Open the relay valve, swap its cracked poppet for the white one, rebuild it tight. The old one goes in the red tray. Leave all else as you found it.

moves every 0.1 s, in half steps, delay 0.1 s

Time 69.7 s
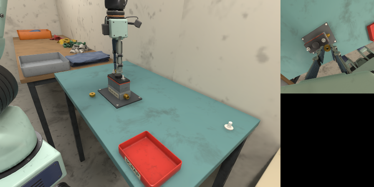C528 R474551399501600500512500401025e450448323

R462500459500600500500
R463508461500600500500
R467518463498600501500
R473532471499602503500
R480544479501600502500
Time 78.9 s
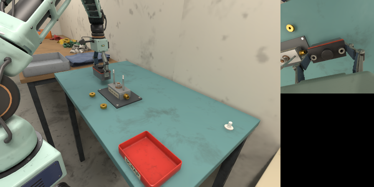C528 R447579454500600499439500579115e455477374

R501526497
R500514500
R500504500
hold
hold
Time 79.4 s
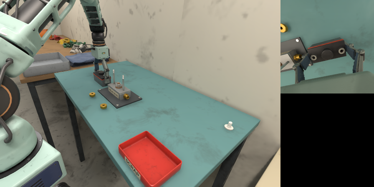C528 R447584454500600500439500579115e455478375

R500496500
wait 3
R500500500500500500513
R500502500
R499504498
hold
hold
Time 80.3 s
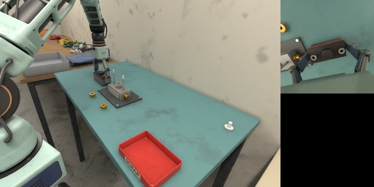C528 R446584454500600500439500579129e455479375

hold
R500494500
R500482500
R500464500
R500442500
R502422499500488500500
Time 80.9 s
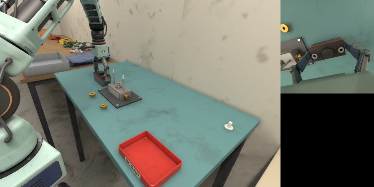C528 R446579454500600500439500579129e454476373

R504408495500462500500
R512406484500440500500
R526416468500430500500
R541436449500426500500e532466445
R553466433498426501500
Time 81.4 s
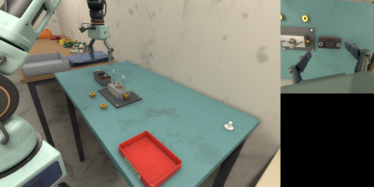C528 R452554447500600501407500536129e457467361

R561488424498426501500
R562500421500426500500
R561500420499424498500
R561500420497424499500
R558504426498430501500e528488438
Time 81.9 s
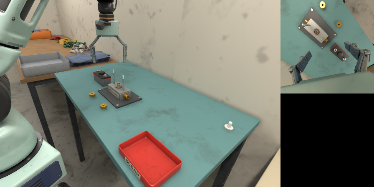C528 R467553427501600501404501473129e465458341

R546514441498442501500
R530516463497460499500
R512510484499482498500
R503502496500496500500
hold
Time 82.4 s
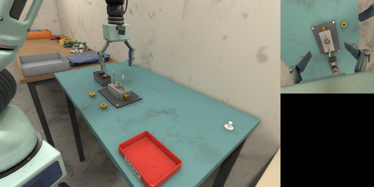C528 R475556416501600500421501438129e468457333

hold
R500526500498500501460
R500554500500500500460
R501570502500500500460
R500570500500500500460
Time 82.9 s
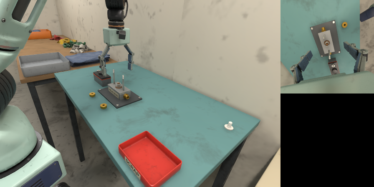C528 R475563416500600500421500438112e471460336

R500554500500500500460
R499534498500500500460
R500514500502500499460
R500504500502500499470
hold
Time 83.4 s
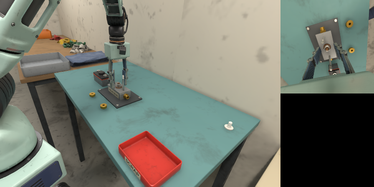C528 R475574416500600500422500438033e473463339

hold
R500498500500500500485
hold
hold
hold
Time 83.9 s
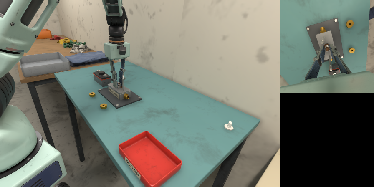C528 R475573416500600500422500438021e473462339

hold
R500500500500500500495
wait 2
R500476500
R497452499e491488482
R485448490
R472462477
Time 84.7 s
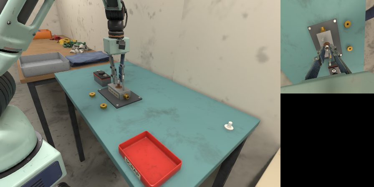C528 R473565415501600501421501438021e471460335

R450478461
R437492450
R436504448
R437516450
R452540462
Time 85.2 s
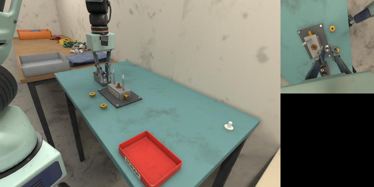C528 R458565403501600500421501438021e457451327

R468564474
R482578487
R490576494e539526538
R497558499
R500540500
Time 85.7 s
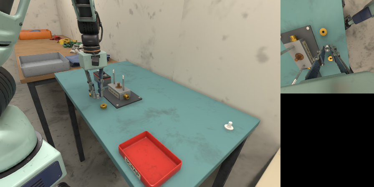C528 R453583399500600500422500438021e463455334

R500518500
hold
hold
R502500499500500500510
hold
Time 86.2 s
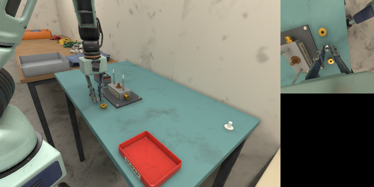C528 R453585399500600500421500438023e464456335

hold
hold
hold
hold
R500488500
R500468500
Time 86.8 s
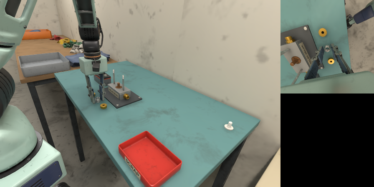C528 R454583399500600500422500438031e464455335

R504444503
R509420509
R522422520
R541444535
R562470548
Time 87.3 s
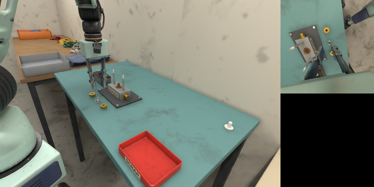C528 R459567403501600500421501438031e459452328

R577490559
R574506558
R559522546e550542539
R536532529e538532529
R516538512e520520521
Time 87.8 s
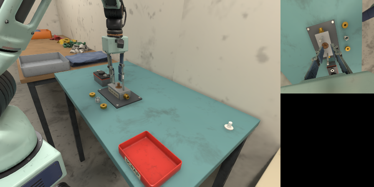C528 R475569416500600499422499438031e473462337

R502530504e508510511
R497514499
hold
R500500500
hold
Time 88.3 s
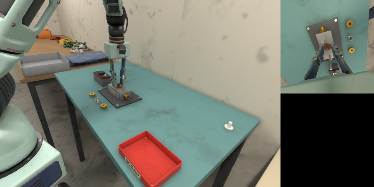C528 R475573416500600500422500438031e474463339

R500502500500500500478
hold
hold
hold
hold
hold
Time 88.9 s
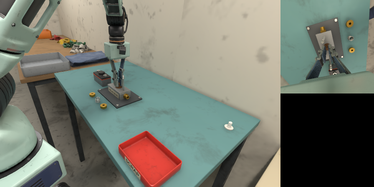C528 R475573416500600500421500438011e474463339

R500498500500500500497
hold
R500500500
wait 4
R500486500
R500466500
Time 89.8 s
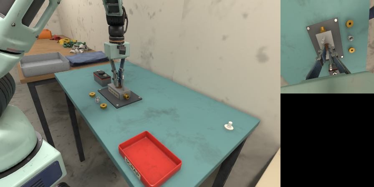C528 R475572416500600500422500438011e474462338

R500440500
R501420497
R503410489
R507416476
R516446449
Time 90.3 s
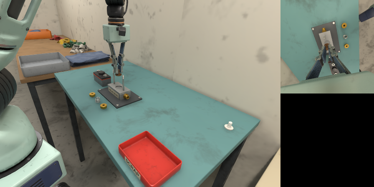C528 R476552414501600500421501438011e466455331

R526478421
R531496404e456470435
R531500397
R534500394
R534500394
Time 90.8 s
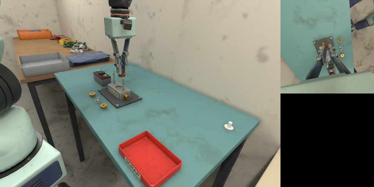C528 R484549388501600500421501438011e450446314

R534500394
R534500394
R532500394
R534502394497500499500
R533504396
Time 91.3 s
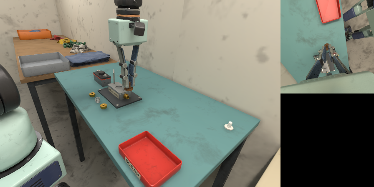C528 R493550359500600500421500439011e423444320

R534508394
R533514396
R533520396
R532528399
R530540403
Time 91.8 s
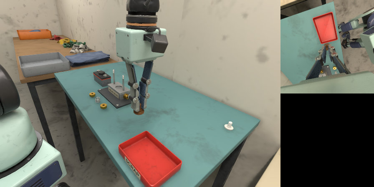C528 R501554331500600500421500439011e425443317

R526558413
R523572429
R516574453
R507566478
R503538496
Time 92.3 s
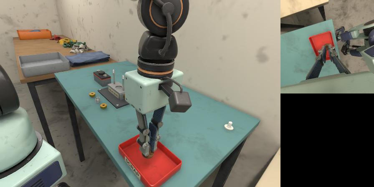C528 R506572315499600500421499439011e441444306

hold
hold
hold
R501506527
R500514550
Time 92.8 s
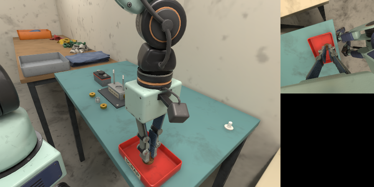C528 R506574317500600500421500439011e442445305

R499532544e536510483
R498544526
R499540512
R500526504
R500512500
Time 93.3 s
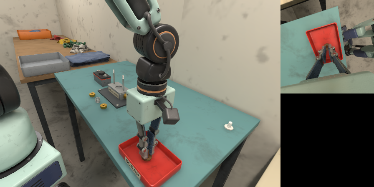C528 R506583324500600499421499438011e452448301

hold
hold
R500502500500500500521
R500500500
hold
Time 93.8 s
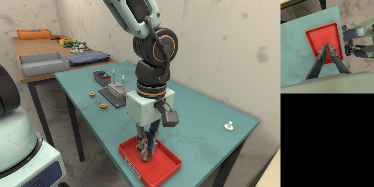C528 R506583324500600499421500438022e452448301

hold
hold
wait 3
R502486499
R502464499
R507450505
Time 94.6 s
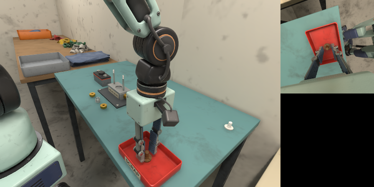C528 R506581324500600499421500439032e449446303

R523452513
R548466522
R572486532
R585498541
R589502543
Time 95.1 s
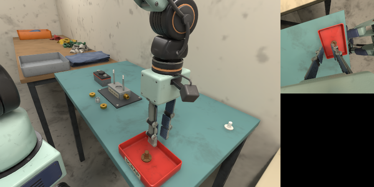C528 R518571329500600499421499438032e458450301

R589502543
R591502542
R591500542
R591500542e573550509
R588500541
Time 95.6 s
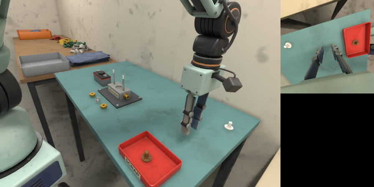C528 R546571342499600499421499438032e480462302

R588500541
R589500543
R591500542
R592502541
R589504543
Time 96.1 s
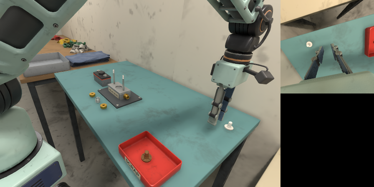C528 R568571353499600500421499438032e498480311

R579508537
R560518527
R535518515
R514508506
R503500501
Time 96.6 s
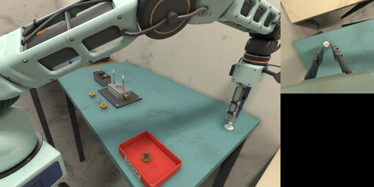C528 R584575360499600500421500439032e507496321

hold
hold
R502520499
R500540500
R500544500
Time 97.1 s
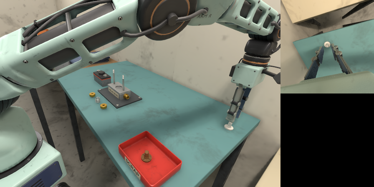C528 R584577360500600500421500438032e507496321

R500530500
R500514500
hold
hold
hold
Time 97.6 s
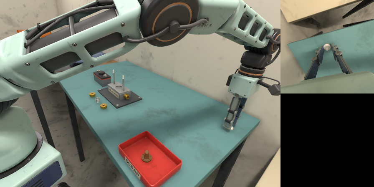C528 R584583360500600500421500439032e508497320

R500500500500500500477
hold
hold
hold
hold
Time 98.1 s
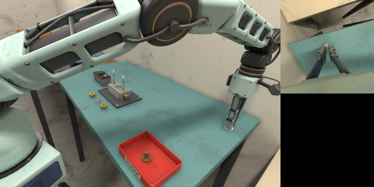C528 R584583360500600500421500439011e508497320

hold
R500500500500500500497
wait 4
R501492502
R501480502
R495452503
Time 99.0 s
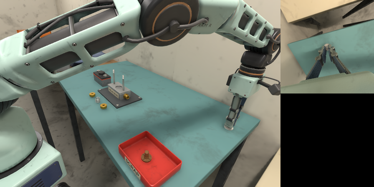C528 R584582360500600500421500439011e508497321

R487426505
R470410516
R452412525
R434422533e460434492
R421436540
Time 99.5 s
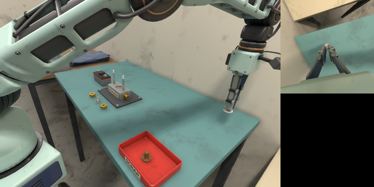C528 R576561364501600500421501439011e499482320

R413452544
R407464547
R404474549
R402480550
R400486551
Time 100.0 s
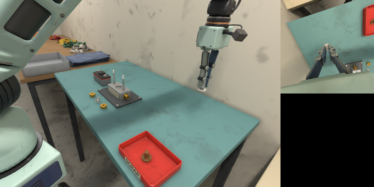C528 R549550378501600500421501438011e485466320

R400490551
R402496550e461472507
R400498551
R404500549
R402500550
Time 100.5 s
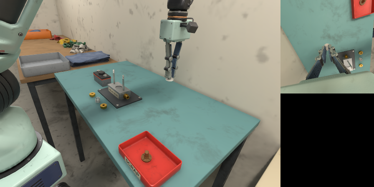C528 R521549392501600500421501438011e472457323

R402500550
R400498551
R400498551
R402500550
R402500550
